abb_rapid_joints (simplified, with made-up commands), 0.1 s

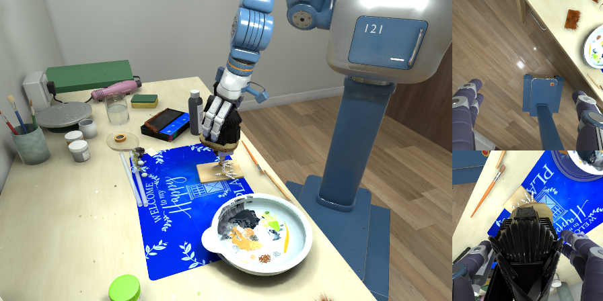R joints 151 8 118 -40 -38 32, 469 -318 162, -1 -28 -96, 100 -5 0, 100, tips 0 -62 146, 12 56 147, -12 56 147. L joints 160 0 87 0 -72 90, 547 225 362, 0 0 -100, 0 -100 0, 126, tips 0 75 145, 12 -74 147, -12 -74 147. Torso joints 669. Camera 1050 -40 521, -75 -35 -56, -42 91 1
T_ROB_R: MoveAbsJ [150.9,8.2,118.0,-39.7,-37.9,31.6], v10, fine, tool0;
T_ROB_R: g_MoveTo 100.4;
T_ROB_R: Set_thumb [0.0,-61.5,145.6];
T_ROB_R: Set_index [11.5,55.5,147.1];
T_ROB_R: Set_middle [-11.5,56.4,147.2];
T_ROB_L: MoveAbsJ [159.7,0.0,87.3,0.0,-71.5,90.0], v10, fine, tool0;
T_ROB_L: g_MoveTo 126.1;
T_ROB_L: Set_thumb [0.0,75.2,145.4];
T_ROB_L: Set_index [11.5,-74.1,146.5];
T_ROB_L: Set_middle [-11.5,-74.1,146.5];
Set_torso [669.4];

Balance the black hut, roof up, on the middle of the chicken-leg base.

T_ROB_R: g_MoveTo 102.7;
T_ROB_R: Set_thumb [0.0,-60.7,145.6];
T_ROB_R: Set_index [11.5,59.3,146.5];
T_ROB_R: Set_middle [-11.5,59.2,147.0];
